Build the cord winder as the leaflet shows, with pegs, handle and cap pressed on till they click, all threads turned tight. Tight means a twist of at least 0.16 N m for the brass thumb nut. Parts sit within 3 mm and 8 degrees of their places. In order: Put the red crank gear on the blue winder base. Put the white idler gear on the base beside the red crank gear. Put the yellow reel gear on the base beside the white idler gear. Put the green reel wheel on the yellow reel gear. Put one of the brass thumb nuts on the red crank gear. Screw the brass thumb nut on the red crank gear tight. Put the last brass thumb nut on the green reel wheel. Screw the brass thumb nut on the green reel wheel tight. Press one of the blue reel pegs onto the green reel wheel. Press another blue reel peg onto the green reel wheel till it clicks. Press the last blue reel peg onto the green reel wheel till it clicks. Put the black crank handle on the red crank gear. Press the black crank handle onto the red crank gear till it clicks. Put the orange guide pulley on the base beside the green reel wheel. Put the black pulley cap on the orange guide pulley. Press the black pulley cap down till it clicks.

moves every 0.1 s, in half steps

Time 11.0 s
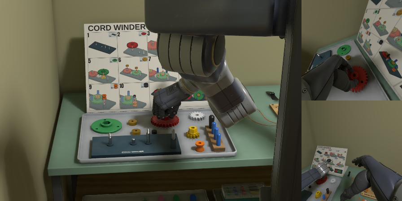C524 R590606578435572526499465594096t515488623i521606624m504606625r487607622l472604602e624635487 L509670608494594534599502512013t515476625i515438626m506456575r490460566l479461559e545620515

Lt500488497i501509496m500500497r500499498l500499498
Lt501482496i502512495r500500497l500500497
Lt501484496m500500497r500500497l501500497
Li502513496m500500497r500500497l501500498
Lm500500497r500500497l501499498
Lm500500497r500500497l500500498
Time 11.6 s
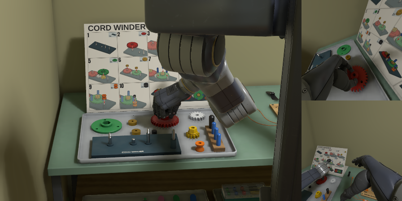C524 R590606578435572526499465594096t515488623i521606624m504606625r487607622l472604602e624635487 L509670608494594534599502512010t515472624i515438625m506456570r490460561l479460555e545620515

L499494497
L499480497m500500497r500499497l500500498
L493464491
L477444473m500500497r500499498l500499498
L460440455500504500500
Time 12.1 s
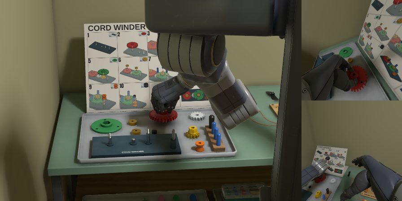C524 R590606578435572526499465594096t515488623i521606624m504606625r487607622l472604602e624635487 L506663606494594534599502512010t515472624i515438625m507456566r490459558l479460552e546621512

L451454445500518500500m500500497r500499498l500499499
L444470438500530500500
L432480429500536500500
L426488424500536500500m500499499r499498499l500499499
L425494421500534500500
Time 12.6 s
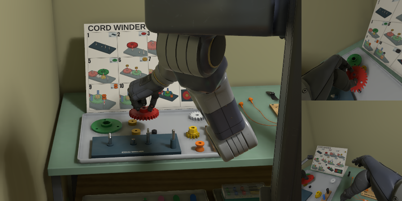C524 R590606578435572526499465594096t515488623i521606624m504606625r487607622l472604602e624635487 L490656588503594534599502486010t515472624i515438625m507455563r490458556l478459551e542634496

L426496422500532500500
L429498425500534500500
L438500431500534500500
L447502441502526501500
L457504452502516501500
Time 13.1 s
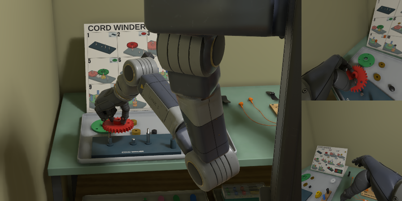C524 R590606578435572526499465594096t515488623i521606624m504606625r487607622l472604602e624635487 L473656569513594532591502458011t515472624i515438625m507455562r490457555l478458551e530642482

L470506464500508500500
L481508477
L490504487
hold
hold
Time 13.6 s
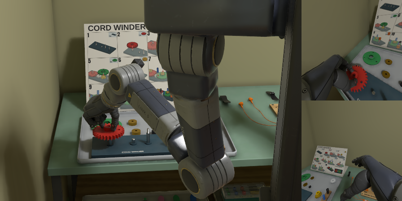C524 R590606578435572526499465594096t515488623i521606624m504606625r487607622l472604602e624635487 L468657564514594532589502455011t515472624i515438625m507455562r490457555l478458551e527643479

L501500498
hold
hold
hold
Lt503486497
hold
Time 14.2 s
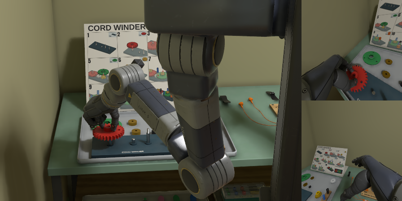C524 R590606578435572526499465594096t515488623i521606624m504606625r487607622l472604602e624635487 L468658564514594532589502455011t515472624i515438625m507455562r490457555l478458551e527643479

hold
hold
hold
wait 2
L503498497
hold
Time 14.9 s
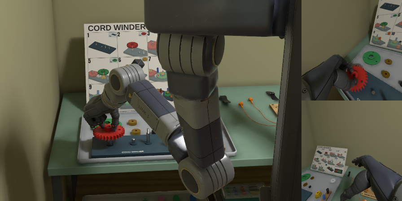C524 R590606578435572526499465594096t515488623i521606624m504606625r487607622l472604602e624635487 L468658564514594532589502455011t516472624i515438625m507455562r490457555l478458551e527643478

hold
hold
L501498498501500498500
L503498499503502497500
L503502499
L503506499
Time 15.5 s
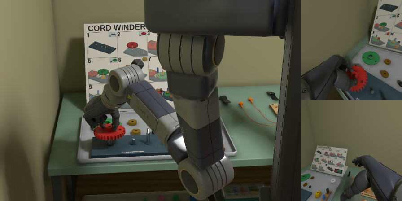C524 R590606578435572526499465594096t515488623i521606624m504606625r487607622l472604602e624635487 L468658564515593533589501454011t516472624i515438625m507455562r490457555l478458551e527643478

L503508499
L501508498
L499508497t501486496
L502510496
L502510496
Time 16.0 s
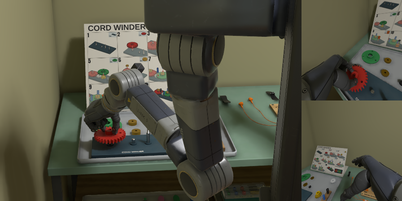C524 R590606578435572526499465594096t515488623i521606624m504606625r487607622l472604602e624635487 L468661564515593533589501454011t516472624i515438625m507455562r490457555l478458551e526644476

L501508498
L501508498
L501508498
L501510498
L501510498
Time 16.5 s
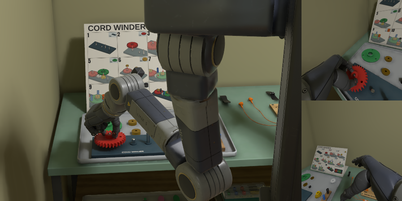C524 R590606578435572526499465594096t515488623i521606624m504606625r487607622l472604602e624635487 L468664564515593533589501454011t515472624i515438625m507455562r490457555l478458551e526644474

L501508498
L501508498
L501508498t500491498i501509498
Lt500498500i500502500
Lt500501500i500499500
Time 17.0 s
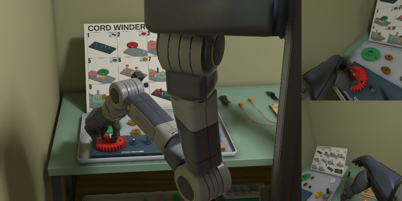C524 R590606578435572526499465594096t515488623i521606624m504606625r487607622l472604602e624635487 L468666564515593533589501454011t515472624i515437626m507455562r490457555l478458551e525644472

Lt501502500i500498500
Lt501503499i500497499
Lt500505500i500494500m500500501r500501501l500500501
Li500494500m500501505r500502504l500502504
Lt500501500m500501506l500501503
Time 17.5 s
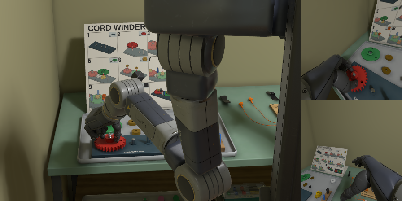C524 R590606578435572526499465594096t515488623i521606624m504606625r487607622l472604602e624635487 L468666564515593533589502454020t515478624i515431626m507455564r490458557l478459552e525644472

Lm500500506r500502506l501501504
Lt500499500m499500506r500500504
Lm499501505r500500502l501502504
Lm500500502r500500502
Lm500500502r500500502l501501503
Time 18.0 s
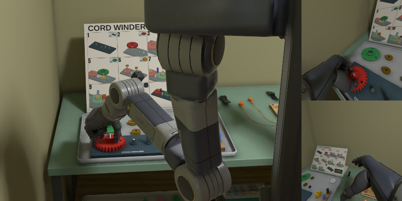C524 R590606578435572526499465594096t515488623i521606624m504606625r487607622l472604602e624635487 L468666564515593533589501454020t515477624i515429626m506456572r490459563l479461558e525644473

Lm500500502r500500502
Lr500500502l500500501
hold
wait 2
L503484499
L511470505t500504500i500497500e515496521
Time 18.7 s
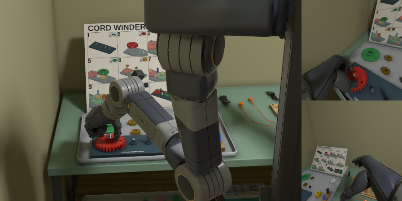C524 R590606578435572526499465594096t515488623i521606624m504606625r487607622l472604602e624635487 L469664564515593533589502454019t515477624i515429626m506457574r490459566l478461559e525644473

L535468525502502501500t500512500i500488500e523494529
L560476544499508502500t500515500i500486500e524492532
L564484550496534505500
L559490546492558510500
L556492547493570512500
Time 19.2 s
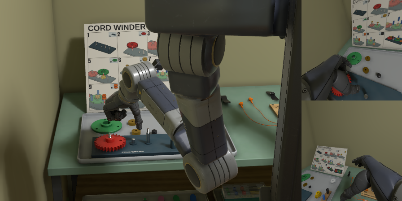C524 R590606578435572526499465594096t515488623i521606624m504606625r487607622l472604602e624635487 L484659576519595524571503429042t515492624i515414626m506456574r490459566l478461559e530642482

L561494551493572512500
L569496557491572511500
L579496561491574511500
L583496565496572514500
L584498563501572513500
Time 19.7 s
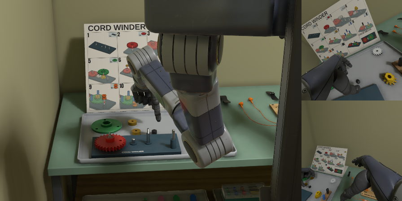C524 R590606578435572526499465594096t515488623i521606624m504606625r487607622l472604602e624635487 L504659592517598504510502400042t515493624i515414626m506456574r490459566l478461559e530636498

L581500560503572514500
L577502556505572515500e497464559
L570506551505570513500e495460559
L565506547505568513500
L557508541505562513500
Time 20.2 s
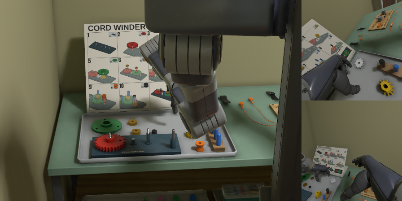C524 R590606578435572526499465594096t515488623i521606624m504606625r487607622l472604602e624635487 L523660607505600500446502416042t515493624i515414626m506456574r490459566l478461559e528626514

L550512536504550510500
L548520535502528505500
L549528533
L534530523
L518526510
